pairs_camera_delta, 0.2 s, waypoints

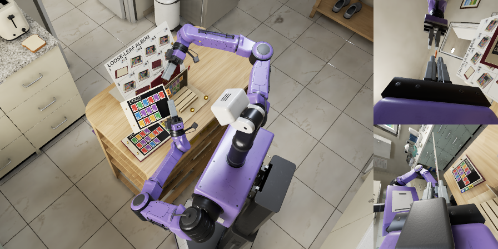R -92 -212 1412, -45 89 -1, -38 -18 91, 16. L -75 -99 1443, -22 -96 -20, -33 -12 94, 7. Base. Camera 1453, 3 -50 -87

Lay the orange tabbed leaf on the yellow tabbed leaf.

R: position x=+26 y=-42 z=+30 rotation rx=+5.3 ry=-4.8 rz=-0.2 | L: position x=-13 y=+18 z=+28 rotation rx=-4.9 ry=+5.7 rz=-5.0 grip=-7 | base forward=+0 left=+0 turn_left=+0.0
